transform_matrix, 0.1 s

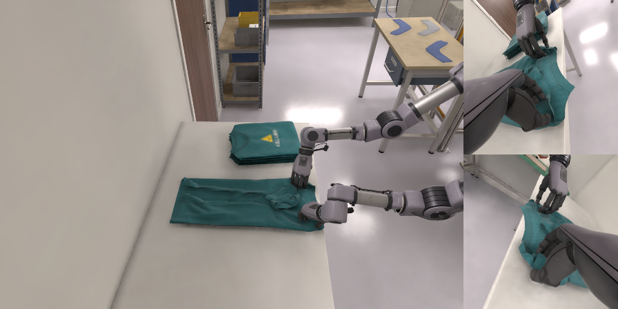R 614 -118 817, 0 1 -100, 25 97 1, 33, tips 15 22 124, 23 70 125, 5 71 125, -13 72 122, -33 72 109. L 592 93 817, 1 0 -100, -49 87 -1, 31, tips 15 -25 124, 23 -70 125, 5 -71 125, -13 -70 122, -33 -71 109. Base. Camera 787 845 1868, 11 -73 -67, -99 -10 -6
right matrix: -0.968 0.251 -0.001 0.614 0.251 0.968 0.007 -0.118 0.002 0.007 -1.000 0.817; gripper: 0.033; thumb: 0.015 0.022 0.124; index: 0.023 0.070 0.125; middle: 0.005 0.071 0.125; ring: -0.013 0.072 0.122; little: -0.033 0.072 0.109
left matrix: -0.871 -0.491 0.012 0.592 -0.491 0.871 -0.001 0.093 -0.010 -0.007 -1.000 0.817; gripper: 0.031; thumb: 0.015 -0.025 0.124; index: 0.023 -0.070 0.125; middle: 0.005 -0.071 0.125; ring: -0.013 -0.070 0.122; little: -0.033 -0.071 0.109
base: 0.000 0.000 0.000

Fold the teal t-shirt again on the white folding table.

right matrix: -0.968 0.252 -0.007 0.611 0.252 0.968 0.001 -0.118 0.007 -0.001 -1.000 0.813; gripper: 0.031; thumb: 0.015 0.025 0.124; index: 0.023 0.069 0.126; middle: 0.005 0.069 0.126; ring: -0.013 0.069 0.122; little: -0.032 0.069 0.109
left matrix: -0.871 -0.491 0.008 0.590 -0.491 0.871 0.000 0.094 -0.007 -0.004 -1.000 0.814; thumb: 0.015 -0.026 0.124; index: 0.023 -0.068 0.125; middle: 0.005 -0.069 0.125; ring: -0.013 -0.067 0.122; little: -0.032 -0.068 0.109
